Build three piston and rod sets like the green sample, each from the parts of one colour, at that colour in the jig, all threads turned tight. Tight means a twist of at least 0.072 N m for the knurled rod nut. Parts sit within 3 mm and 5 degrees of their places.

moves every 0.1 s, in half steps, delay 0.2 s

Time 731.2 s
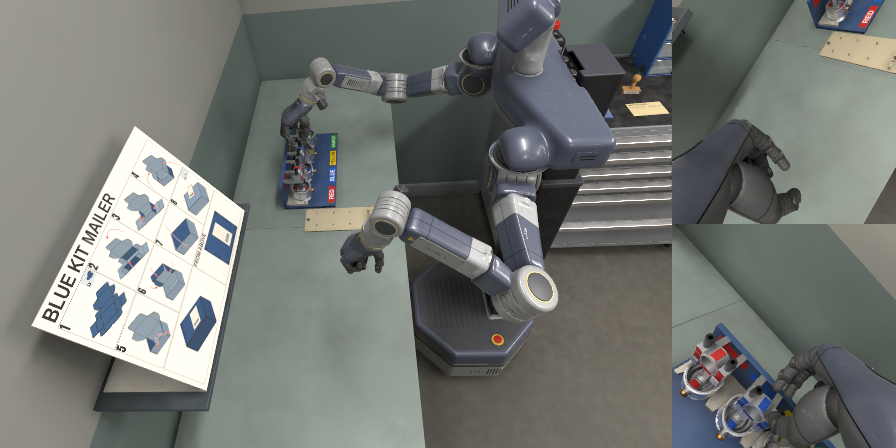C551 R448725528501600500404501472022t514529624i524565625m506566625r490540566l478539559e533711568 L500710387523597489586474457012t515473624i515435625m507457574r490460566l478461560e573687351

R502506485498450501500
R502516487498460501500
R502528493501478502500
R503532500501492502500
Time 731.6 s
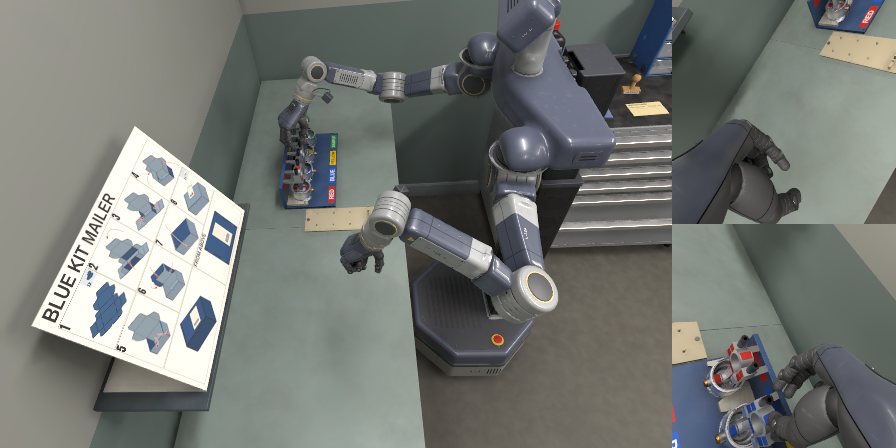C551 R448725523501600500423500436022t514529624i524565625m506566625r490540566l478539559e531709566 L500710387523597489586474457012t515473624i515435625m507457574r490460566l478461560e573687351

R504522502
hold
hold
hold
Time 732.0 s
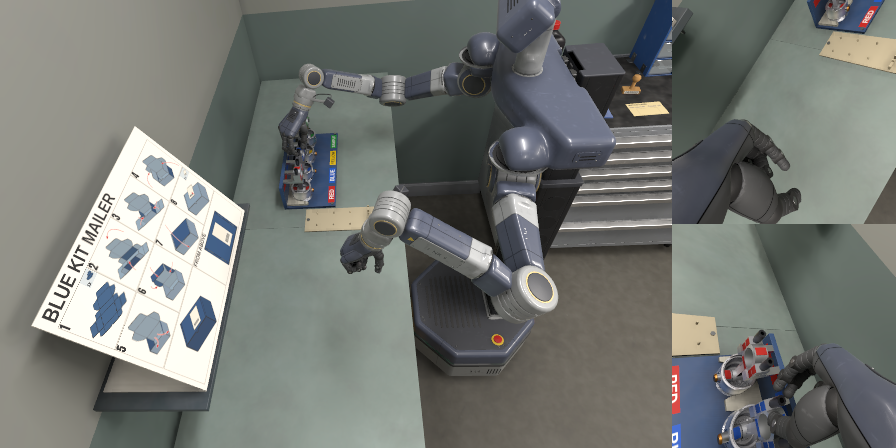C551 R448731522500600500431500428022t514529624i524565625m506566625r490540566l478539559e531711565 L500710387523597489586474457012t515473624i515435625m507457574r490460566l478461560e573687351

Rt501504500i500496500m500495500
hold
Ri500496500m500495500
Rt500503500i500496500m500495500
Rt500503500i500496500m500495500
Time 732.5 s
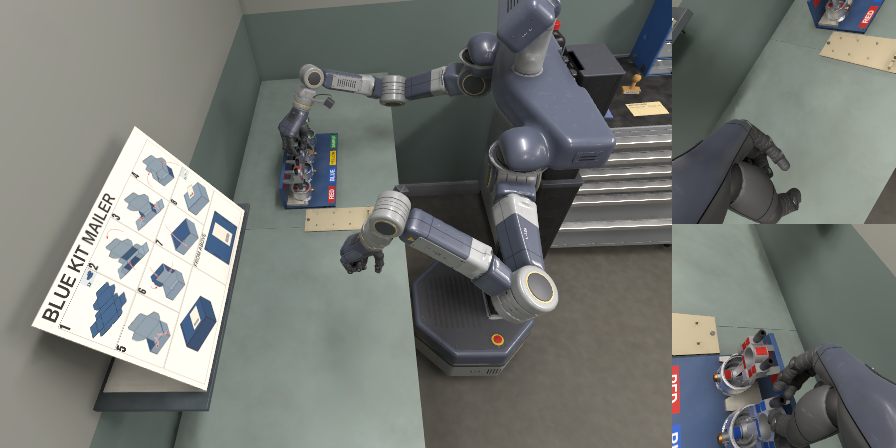C551 R448731522500600500430500428016t515531624i524563625m506562625r490540566l478539559e531711565 L500710387523597489586474457012t515473624i515435625m507457574r490460566l478461560e573687351

Rt500503500i500496500m500495500
Rt500503500i500495500m500499499
Rt500504500i499500500m500500499
Rt500502499i499499499m500497498
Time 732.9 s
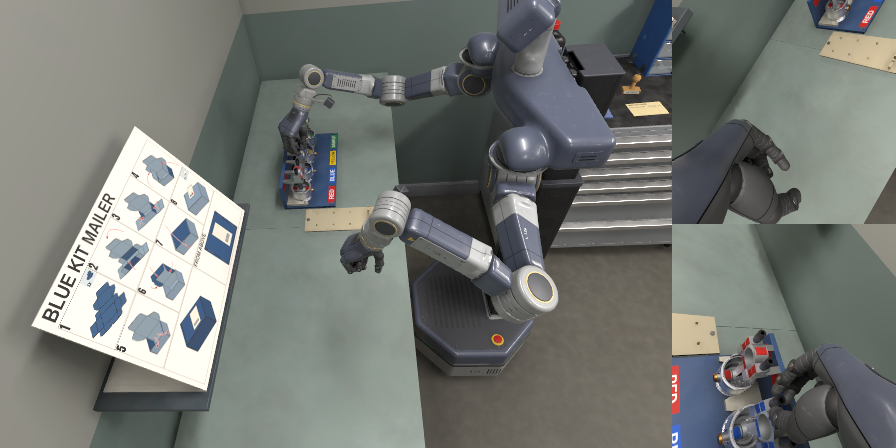C551 R448731522500600500430500428008t515535624i524559625m506557626r490540566l478539559e531711565 L500710387523597489586474457012t515473624i515435625m507457574r490460566l478461560e573687351

Rt501509497i499495498m500493498r500500498l500500498
Rt501512495i499492497m500491496r500500497l501500497
Rt501512496m500492497
R503500500500522500500r500500497l501501497e505502506
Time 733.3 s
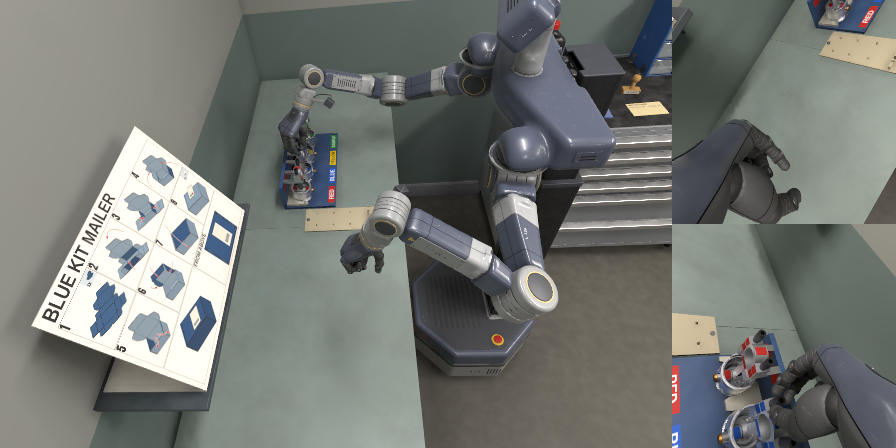C551 R448731522500600500430500428006t515536624i523558625m506557625r490540566l478539559e531711565 L500710387523597489586474457012t515473624i515435625m507457574r490460566l478461560e573687351

R504500502500562500500r500500497
R506500500500588500500t501512496l500500498
R506500500500596500500t502514495i499493498m499491496r500500497l500500498
R503500500500596500500t504516494m499489495l500500498
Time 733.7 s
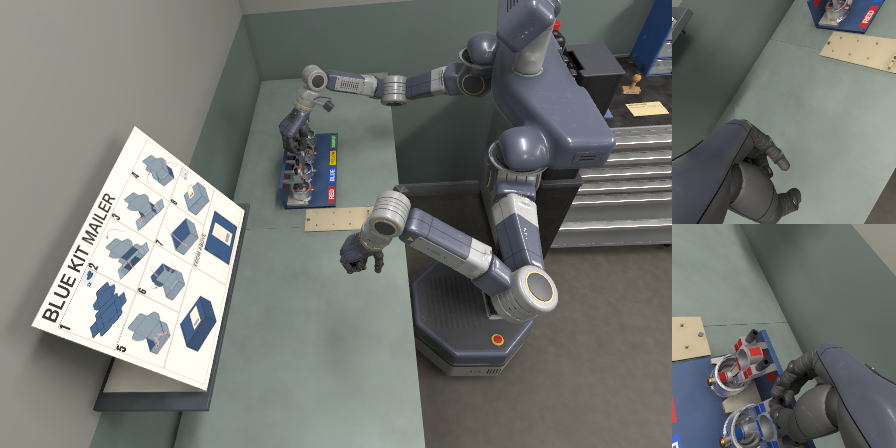C551 R448731522500600501417500445005t515537624i524556625m507556625r491540562l479540555e533713566 L500710387523597489586474457012t515473624i515435625m507457574r490460566l478461560e573687351

R503500500500598500500t505517493i498492497r500500497l500501498e474492464
R503500500500598500500t506517494m499488494r499501498l500501498
R503498500500598500500t507516494
R503498500500576500500m498487494r500501499l500501499
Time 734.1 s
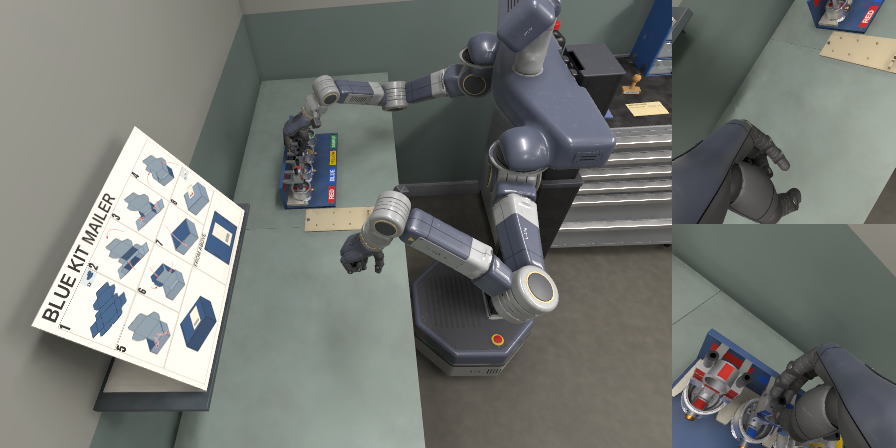C551 R448731522500600500401500514003t512538623i524555625m507557626r491540559l479540553e531714562 L500710387523597489586474457012t515473624i515435625m507457574r490460566l478461560e573687351

R503498500500536500500t510516494i498495498r500501499l500501499
R504498502500510500500
hold
Rt512516495i498494498r500501499
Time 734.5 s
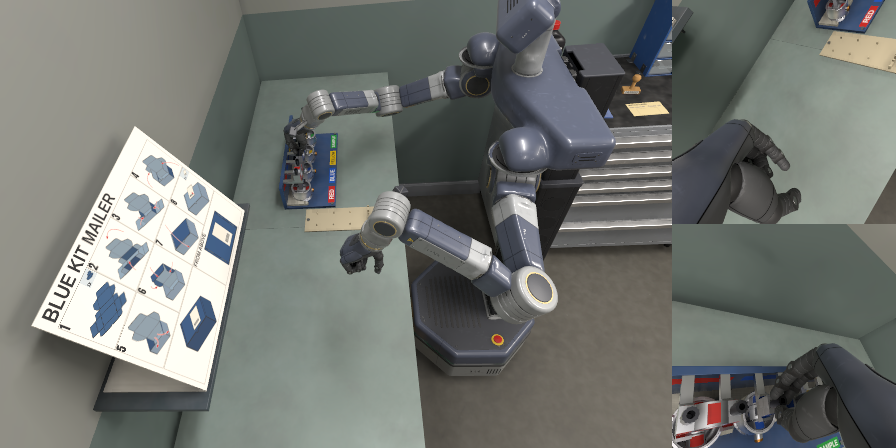C551 R448731521500600500421500561002t510539623i524554624m506558626r490541557l478541552e525712552 L500710387524597489586474457012t515473624i515435625m507457574r490460566l478461560e573687351

Rt506508498i499496499m500495498
Rt499500500i500499500m500501501r500499500
Rt499498499i500500499m500503500r500499501
Rt499497500i499501499m500504500
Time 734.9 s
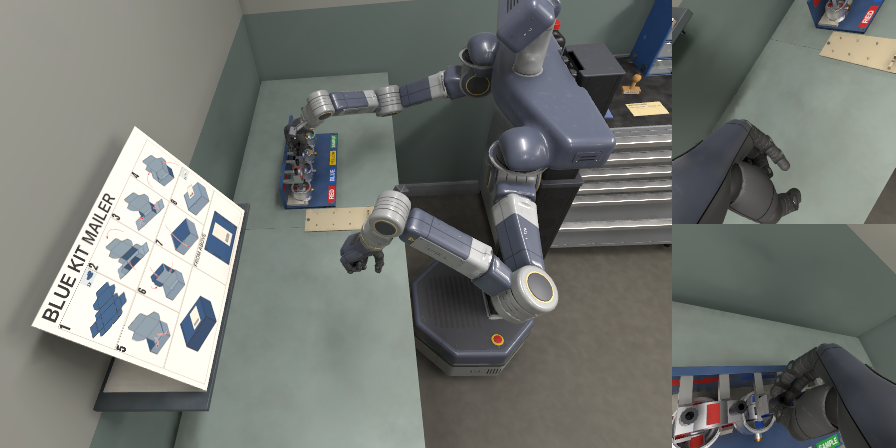C551 R448731522500600500422500562001t511539623i525556625m505555625r490542556l478542551e525712552 L500710387523597489586474457012t515473624i515435625m507457574r490460566l478461560e573687351

Rt500496500i500503499m500505500
Rt502492501i500506500m500509500r500500502l500499501
Rt504493501i500507500r500498503l501497503
Rt504495501i499506501m501504499r500499505l500499504
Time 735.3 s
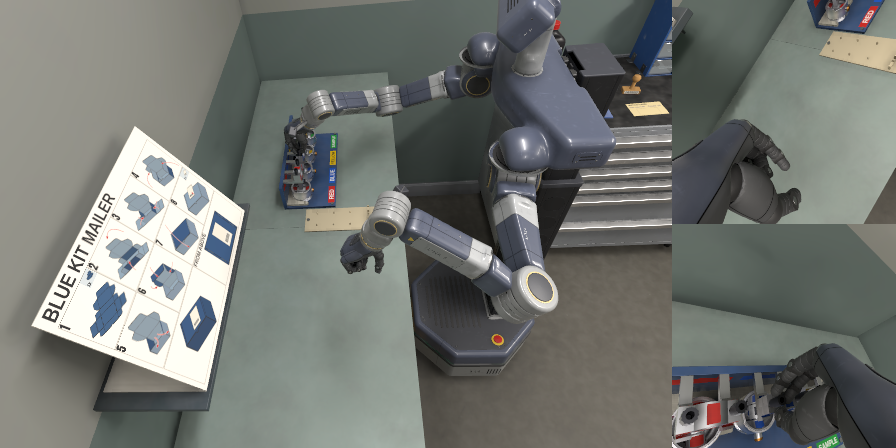C551 R449731522500600500422500562008t509536623i525558624m505560626r490541557l478542551e525711552 L500710387523597489586474457012t515473624i515435625m507457574r490460566l478461560e573687351

Rt503498501i499503501l500499503
Rm501499500
Rr500500502l500500503
Rr500500502
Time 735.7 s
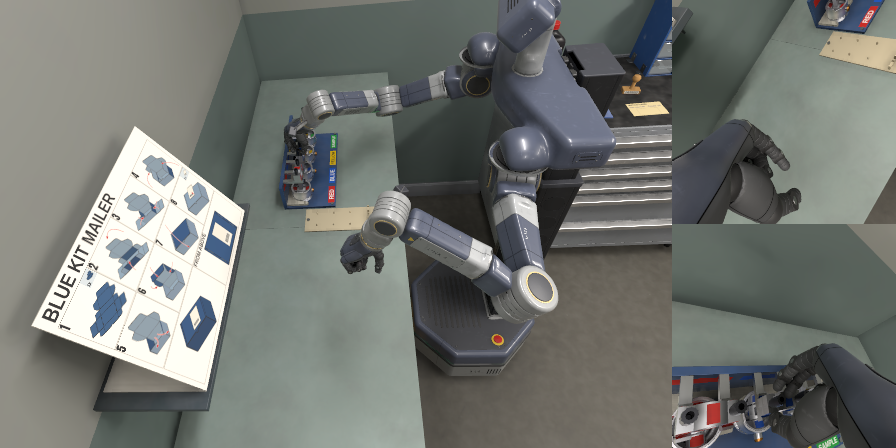C551 R449731522500600500422500562022t514529624i524566625m506566625r490540562l478540555e525711552 L500710387523597489586474457012t515473624i515435625m507457574r490460566l478461560e573687351

Rr500500502
Rt501499500r500500502l500500502
hold
R503498503500478500500r500500502l501499502
R503500503499440498500e524510546
